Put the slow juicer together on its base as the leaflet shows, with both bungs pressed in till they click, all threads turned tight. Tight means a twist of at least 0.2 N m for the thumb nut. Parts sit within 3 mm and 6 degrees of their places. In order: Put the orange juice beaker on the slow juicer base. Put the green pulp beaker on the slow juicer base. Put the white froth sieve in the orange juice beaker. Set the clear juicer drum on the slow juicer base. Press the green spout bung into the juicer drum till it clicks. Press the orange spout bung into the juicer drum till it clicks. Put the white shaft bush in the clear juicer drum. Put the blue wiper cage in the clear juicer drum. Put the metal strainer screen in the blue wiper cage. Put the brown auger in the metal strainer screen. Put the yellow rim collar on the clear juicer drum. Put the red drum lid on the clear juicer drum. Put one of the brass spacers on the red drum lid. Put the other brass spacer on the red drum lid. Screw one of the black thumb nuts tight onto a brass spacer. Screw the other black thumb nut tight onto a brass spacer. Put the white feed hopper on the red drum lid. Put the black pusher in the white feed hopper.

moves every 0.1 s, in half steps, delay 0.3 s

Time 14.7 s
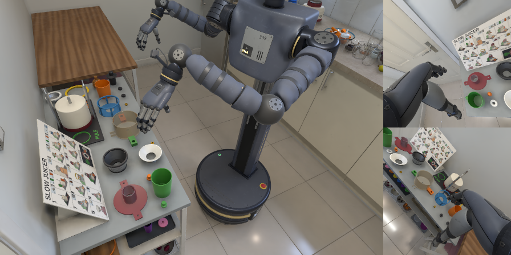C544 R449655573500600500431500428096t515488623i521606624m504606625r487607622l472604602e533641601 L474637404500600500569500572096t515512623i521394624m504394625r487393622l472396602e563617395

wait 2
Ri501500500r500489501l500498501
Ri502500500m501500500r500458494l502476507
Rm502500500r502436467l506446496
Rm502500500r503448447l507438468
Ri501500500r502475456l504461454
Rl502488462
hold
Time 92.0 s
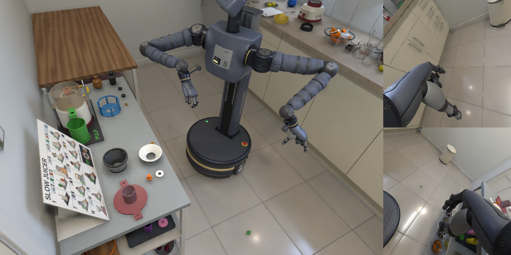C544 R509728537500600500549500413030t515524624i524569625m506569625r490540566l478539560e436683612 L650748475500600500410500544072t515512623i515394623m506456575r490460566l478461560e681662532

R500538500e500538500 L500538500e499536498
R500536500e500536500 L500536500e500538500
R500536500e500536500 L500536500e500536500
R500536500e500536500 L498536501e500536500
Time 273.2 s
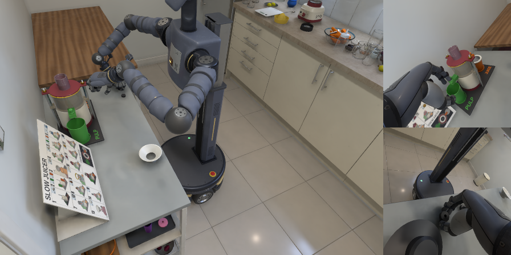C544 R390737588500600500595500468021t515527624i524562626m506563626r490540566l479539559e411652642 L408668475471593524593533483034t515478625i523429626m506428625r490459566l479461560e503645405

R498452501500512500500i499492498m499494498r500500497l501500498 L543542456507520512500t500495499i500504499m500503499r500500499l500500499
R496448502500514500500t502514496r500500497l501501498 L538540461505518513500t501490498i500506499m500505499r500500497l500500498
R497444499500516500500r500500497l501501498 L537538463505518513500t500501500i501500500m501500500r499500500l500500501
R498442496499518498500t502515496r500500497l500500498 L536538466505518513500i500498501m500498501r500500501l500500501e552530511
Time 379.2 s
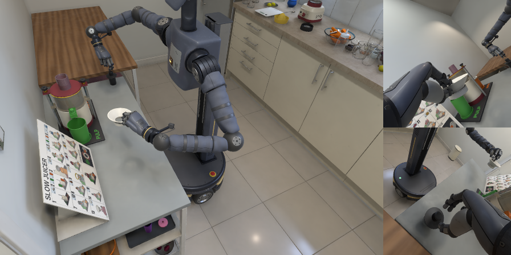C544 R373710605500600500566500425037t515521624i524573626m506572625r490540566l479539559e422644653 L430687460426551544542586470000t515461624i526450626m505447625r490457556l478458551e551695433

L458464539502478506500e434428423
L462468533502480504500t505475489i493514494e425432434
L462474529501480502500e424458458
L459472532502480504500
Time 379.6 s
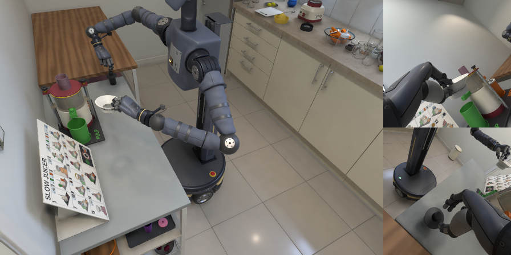C544 R373710605500600500566500425037t515521624i524573626m506572625r490540566l479539559e422643653 L419676469417547530542588480000t515461624i527450626m505447625r490457556l478458551e540683419

L445462544502476504500
L430456555502472504500
L421456561502470504500
L419458561502470504500
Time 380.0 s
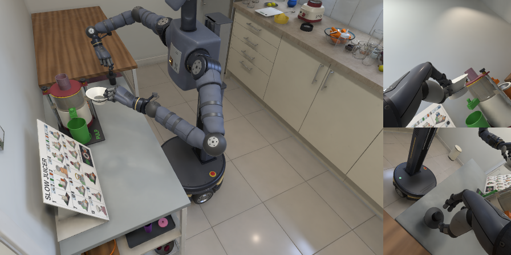C544 R373710605500600500566500425037t515521624i524573626m506572625r490540566l479539559e422643653 L410669476412544518542590488000t515461624i524450626m505447625r490457556l478458551e520680414

L419460561502472506500
L417462560502474506500
L414466559502476504500
L413472557502478504500
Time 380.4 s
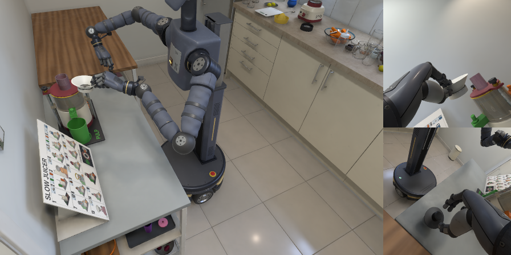C544 R373710605500600500566500425037t515521624i524573626m506572625r490540566l479539559e422643653 L392659488409541499541591499000t515461624i524450626m505447625r490457556l478458551e488688428

L414478553502486504500
L421484545501492502500
L441496529501496502500
L463506515
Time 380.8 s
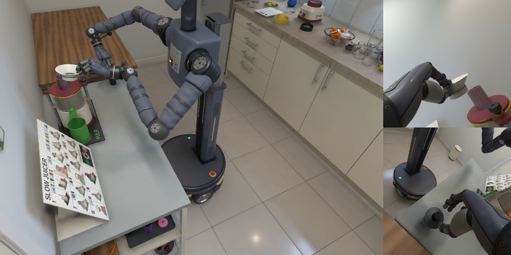C544 R373710605500600500566500425037t515521624i524573626m506572625r490540566l479539559e422643653 L373653501409539484539592506000t515461624i524450626m505447625r490457556l478458551e465687449

L483508505
Lt507475489i495515493
hold
hold
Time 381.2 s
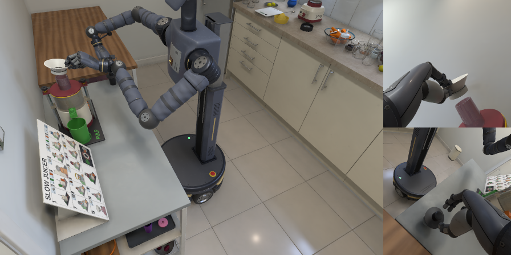C544 R373710605500600500566500425037t515521624i524573626m506572625r490540566l479539559e422643653 L362652507410539482538592508000t515461624i524450626m505447625r490457556l478458551e459685456

hold
hold
L501500497i492515493
hold
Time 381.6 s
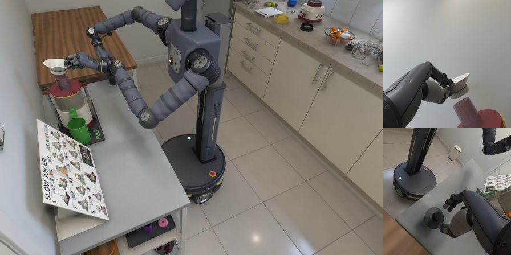C544 R373710605500600500566500425037t515521624i524573626m506572625r490540566l479539559e422643653 L362653507410538482538592508000t516462624i527451625m505447625r490457556l478458551e459685456

L501500497
hold
Li495515493
hold
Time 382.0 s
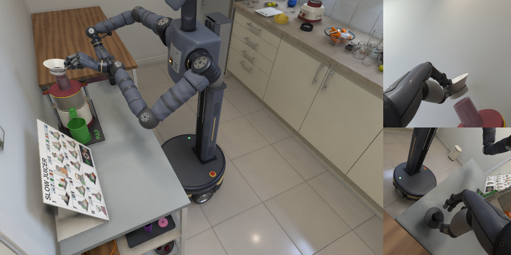C544 R373710605500600500566500425037t515521624i524573626m506572625r490540566l479539559e422643653 L362653507410538482538592508000t515461624i524450626m505447625r490457556l478458551e460686456

L501500497500504500500
L502502495504510500500i493515492m500512493
L504504490508516499500
L505508487510522498500
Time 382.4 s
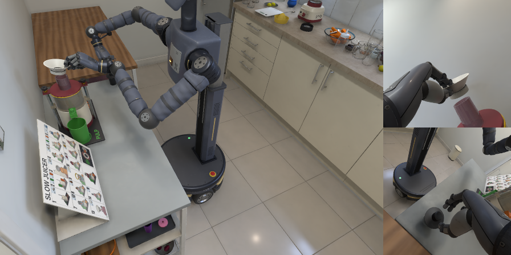C544 R373710605500600500566500425037t515521624i524573626m506572625r490540566l479539559e422643653 L362653506409539483538592507000t515462624i527451625m505447625r490457556l478458551e460686455

L506510489508520499500i496515494m500511494
L505516491506514500500
L500516496504508500500i498515494m499510495
L493512499t503475489i503512495
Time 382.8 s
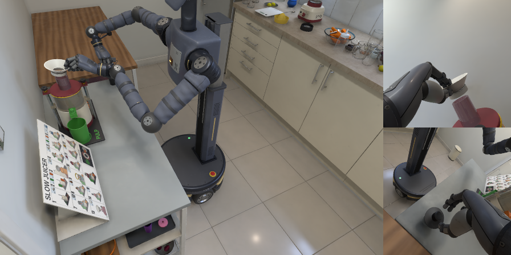C544 R373710605500600500566500425037t515521624i524573626m506572625r490540566l479539559e422643653 L363655505408540498540591508000t515461624i521449626m506448625r490457556l478458551e464686448

L490508498501500497500
L490506498501500493500
L493502499502500488500t502475488i499513494m499509494
L495502498502500484500
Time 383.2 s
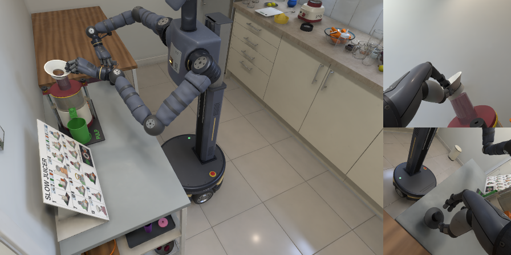C544 R373710605500600500566500425037t515521624i524573626m506572625r490540566l479539559e422643653 L362657504409541502541591508000t518461624i521449626m506449624r490457556l478458551e466687447

L493502499503500481500t500474488
L493504499503500481500
L494504500503500486500
hold
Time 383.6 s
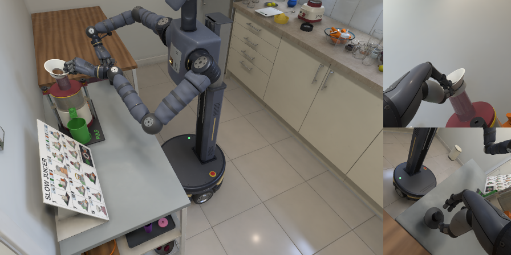C544 R373710605500600500566500425037t515521624i524573626m506572625r490540566l479539559e422643653 L361658504413550503550586510000t519463624i526451625m506449624r490457556l478458551e463683446

hold
L499502503
L499490503499500498500
L500478506498500496500e492506518
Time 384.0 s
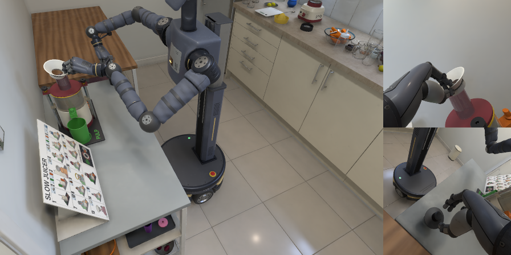C544 R373710605500600500566500425037t515521624i524573626m506572625r490540566l479539559e422643653 L360658504417555503555583511000t519463624i526451625m506449623r490457556l478458551e462681446

L505474511495498493500t498473488i494513494e505568586
L508480503494494492500e516600638
L507488495495490487500e511570632
L507488497491488482500e491518588
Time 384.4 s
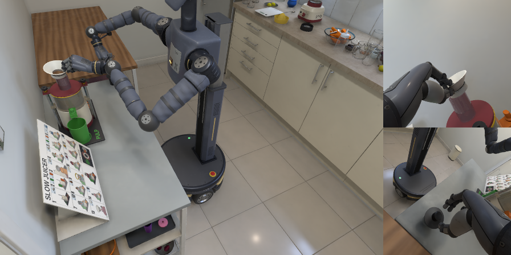C544 R373710605500600500566500425037t515521624i524573626m506572625r490540566l479539559e422643653 L360655505418558502557581510000t518463624i526451625m506449624r490457556l478458551e461687454

L507486501490490480500e479488548
L507488501492492486500
L505492502494494492500
hold
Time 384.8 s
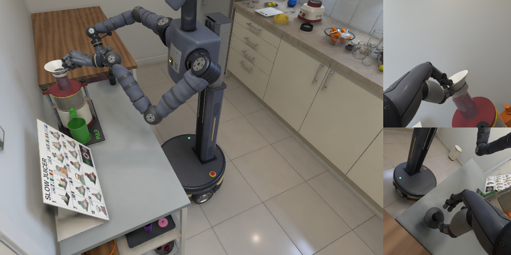C544 R373710605500600500566500425037t515521624i524573626m506572625r490540566l479539559e422643653 L362652505426567493567574510000t518463624i527452625m506448624r490457556l478458551e460694474

Lt497473488m499511494
hold
hold
L503502497500502506500
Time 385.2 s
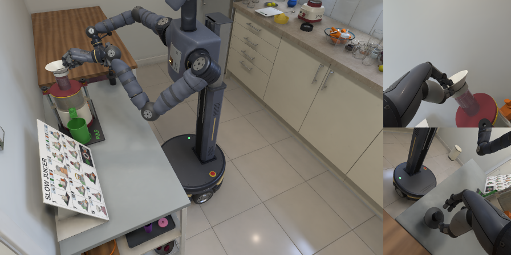C544 R373710605500600500566500425037t515521624i524573626m506572625r490540566l479539559e422643653 L363651505429570490569571510000t518463624i526452625m506448624r490457556l478458551e458692476

L504506494503504514500e518514471
L507512491504506520500e527518454
L507516491504506524500e533522450
L506520493503506523500e531520459
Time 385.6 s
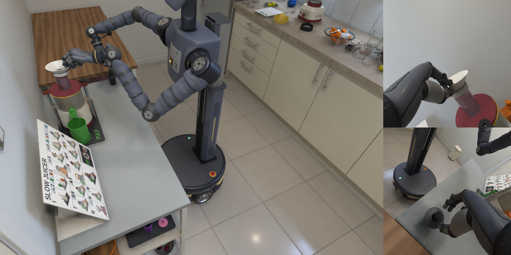C544 R373710605500600500566500425037t515521624i524573626m506572625r490540566l479539559e422643653 L363652504426566491566575510000t517463624i526452625m506448624r490457556l478458551e460693473

L503520497502506514500e525516472
L499516498501504508500e516508487
L495512498501500502500
L493508499501500497500
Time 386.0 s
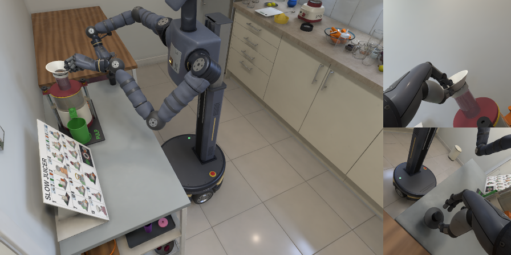C544 R373710605500600500566500425037t515521624i524573626m506572625r490540566l479539559e422644653 L364655503416555496554584509000t517463624i526452625m506448624r490457556l478458551e467698464

L493502499501500493500
L493502499504500488500t496473488m499512493
L491502499504500483500e482488509
L492498501503500486500e492510553
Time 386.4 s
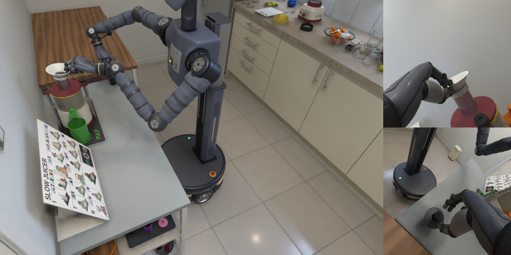C544 R373710605500600500566500425037t515521624i524573626m506572625r490540566l479539559e422643653 L362657503417556497555583509000t517463624i526452625m506448624r490457556l478458551e467697464

L496500500502500488500e507530595
L499504498e510524572
Le507510527
hold
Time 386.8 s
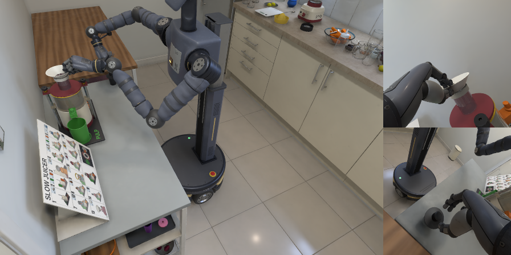C544 R373710605500600500566500425037t515521624i524573626m506572625r490540566l479539559e422644653 L361658503424564498564576511000t517463624i526452625m507448624r490457556l478458551e465699474

hold
R504514498 L497502499t497480492i494509496m498508495
R507528497500498500500 Lt499493498i498503499m499503499
R507538497 Lt500501500i501500500m500499500
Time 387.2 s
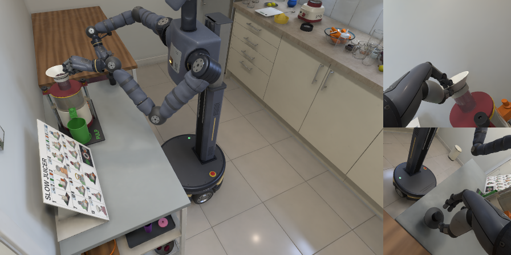C544 R373710605500600500566500425037t515521624i524573626m506572625r490540566l479539559e422644653 L362658502424565498564576511000t516463624i526452625m507448624r490457556l478458551e466700478

R503542497500498500500 Lt501502500i502499500m501498500
R501538497 Lt500503500i501496501m501497500
R500526500 L500498500t500503499i502493501m501495500
R501512502 L511490500500500506500t499511499i500483499m500488500r500502504l500501504e504500483
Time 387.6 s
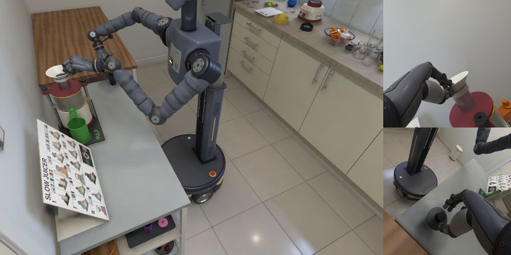C544 R374718605500600500567500426037t515521624i524573626m506572625r490540566l479539559e421645652 L361658502424565498564576511001t516465625i526451625m507447624r490457556l478458551e466700478

R502502499 L524482501501500513500i498486499m500489501l500501503e508502466
L530478499500500515500t499506500i498489499m499492501r500502507l501502506e512504461
L532476498499500518500t499499500i498496500r500501504l500501503e514502460
L536478494499500518500e518504456
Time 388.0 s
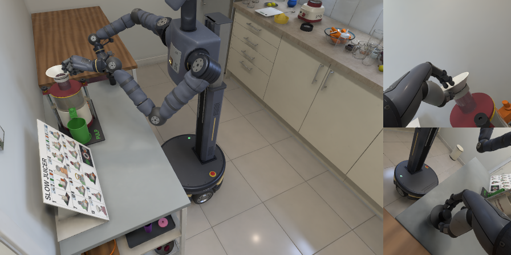C544 R374722605500600500567500426037t515521624i524573626m506572625r490540566l479539559e421646651 L363656503421561498561579511022t516474624i526437625m507437624r490458559l478459553e467700474

L544482486501500517500r500500502l500500502e524504447
R500500500 L561486469500500515500r500500502e536498418
L574492450500500515500i499500500r500500502e550492395
L583496440500500515500r500500502l501500502e570502406
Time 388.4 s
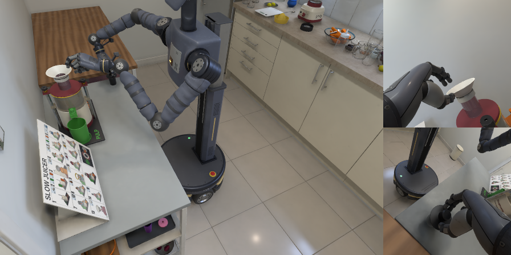C544 R374722605500600500567500426037t515521624i524573626m506572625r490540566l479539559e421646651 L371651501414550498550586511024t515473624i524433625m506434625r490459563l478460557e471701464

L586496436500500515500e586514430
L587494438500500515500e597516442
L587494438500500515500r500501501e607512449
L584496437499500513500e609506455
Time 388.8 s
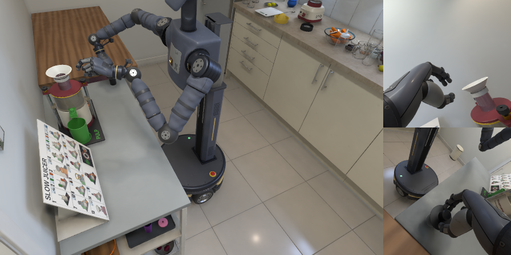C544 R374721604500600500567500426037t515521624i524573626m506572625r490540566l479539559e421646651 L389649489408540497539591511024t515473624i523433625m506434625r490459565l479461559e486702445

L578496442499500513500e608502464
L558496457500500511500
L538498471500500506500
L518500486
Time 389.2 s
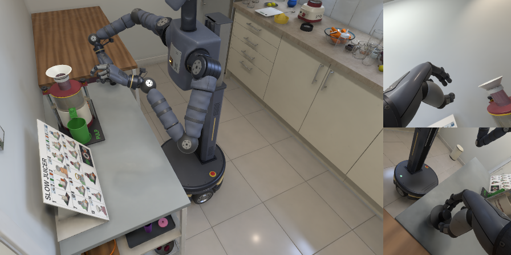C544 R374722605500600500567500426037t515521624i524573626m506572625r490540566l479539559e421646651 L407648476405530498529595510024t515473624i523433625m506434625r490460566l479461560e509703435

hold
hold
hold
hold
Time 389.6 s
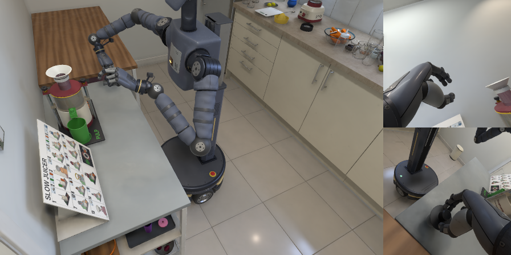C544 R374722605500600500567500426037t515521624i524573626m506572625r490540566l479539559e421646651 L412647473404527498527596510024t515473624i523433625m506434625r490460566l479461560e517702433

Rt500505500i500494500m500495500
hold
Rt500505500i500494500m500495500
Rt500504500i500494500m500495500
Rt500504500i500494500m500495500
Rt500499500i500498500m500495500
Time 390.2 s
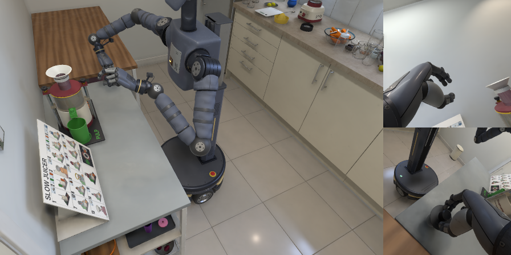C544 R374721605500600500567500426028t515525624i524567626m506568625r490540566l479539559e421646651 L412647473404527498527596510024t515473624i523433625m506434625r490460566l479461560e517702433

hold
Rt501509498i499494498m500497498l500500499
Rt502519495i499491497m500494497r500500497l500500497
Ri499491497l501500497
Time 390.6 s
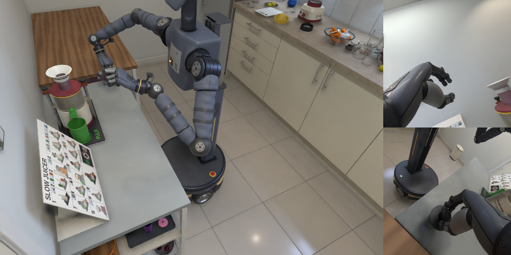C544 R374721605500600500567500426024t515525625i524564626m506563626r490540566l479539559e421646651 L412647473404527498527596510024t515473624i523433625m506434625r490460566l479461560e517702433

R502492499r500500497
R502478499i498490497r500500497l501501498
R500456500m499494497l501501498
R500436500t501517495r500500497l500500498
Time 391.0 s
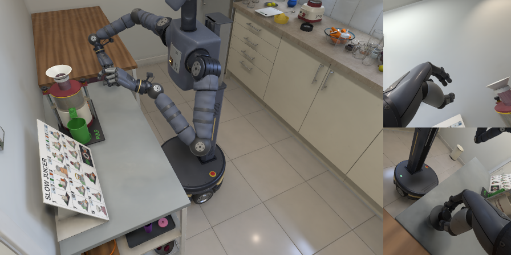C544 R374721605500600500567500426021t515527624i524563626m507563625r490540563l479539557e421646651 L412647473404527498527596510024t515473624i523433625m506434625r490460566l479461560e517702433

R499416498m499493497r500500497l500500498
R500398496t502520494i498489496l500500498
R500388496499502498500t503521493i498488496m500492497r500501497l500501498
R500388494499508498500t503522493l500501498
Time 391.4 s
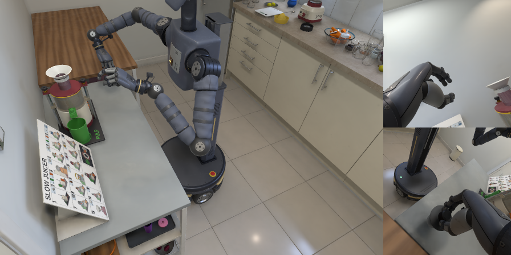C544 R374710605500600500567500426021t515528624i524563626m506563625r490540560l479540554e423643653 L412647473404527498527596510024t515473624i523433625m506434625r490460566l479461560e517702433

R500388489500514500500
R498388486500518500500r499501499l500501499
R499390481500520500500
R499392477499522498500e487484490 Le500500500
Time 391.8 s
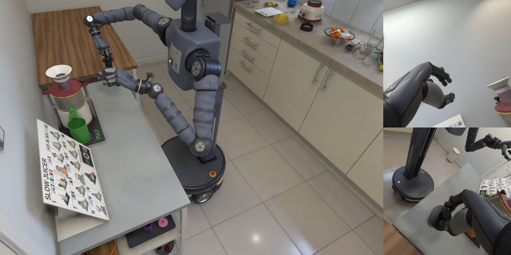C544 R374686603500600500564500423020t515528624i524563625m506563625r490541557l478541552e425640655 L412647473404527498527596510024t515473624i523433625m506434625r490460566l479461560e517702433

R498394468499522498500r500502499
R496394458500524500500
R495404446502526499500
R493414431500526500500
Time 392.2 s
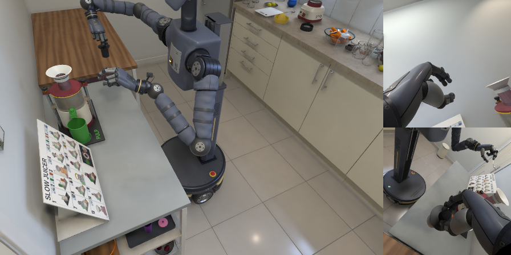C544 R374662599500600500551499414020t515528624i524563625m506563625r490542556l478542551e422637653 L412647473404527498527596510024t515473624i523433625m506434625r490460566l479461560e517702433

R491428415500526500500
R490444402500528500500
R488456397500528500500
R486460398498528501500e460476451
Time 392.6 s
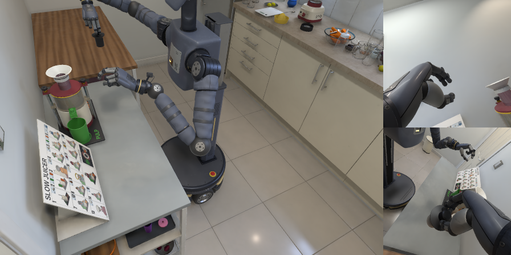C544 R373642586500600500534500406020t515528624i524563625m506563625r490543556l478542551e413633645 L412647473404527498527596510024t515473624i523433625m506434625r490460566l479461560e517702433

R483460397498528501500e463466446
R481458397500528500500
R480458398500528500500
R475462398498526501500
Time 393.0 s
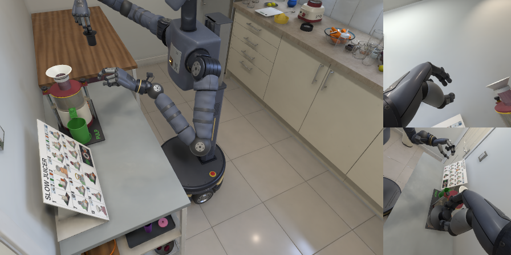C544 R370632563500600500513500401020t515528624i524563625m506563625r490543556l478542551e404628634 L412647473404527498527596510024t515473624i523433625m506434625r490460566l479461560e517702433

R471472397499526503500
R468486396501524502500
R464504396500522500500
R459524400498522501500
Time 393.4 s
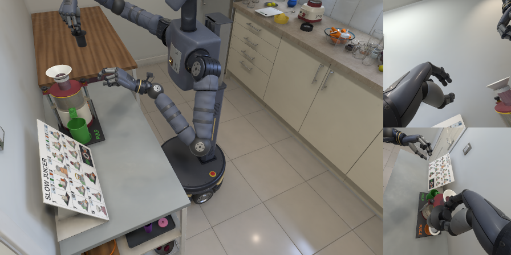C544 R365623541501600500493500400020t515528624i524563625m506563625r490543556l478542551e396620617 L412647473404527498527596510024t515473624i523433625m506434625r490460566l479461560e517702433

R457540407498520501500e487494438
R460548415501516502500e490498439
R467540429501512502500e492504443
R476526447e494506455
